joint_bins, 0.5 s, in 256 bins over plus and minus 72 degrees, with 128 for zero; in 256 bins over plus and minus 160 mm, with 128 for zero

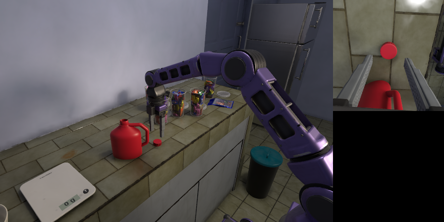R joints 11 45 12 69 -8 67 -86, 630 -39 70, 0 1 -100, -100 4 0, 56. Torso joints 81. Camera 72 482 566, 61 -64 -46, -72 -69 0

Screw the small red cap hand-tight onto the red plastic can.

128 132 128 132 127 120 128 166 128
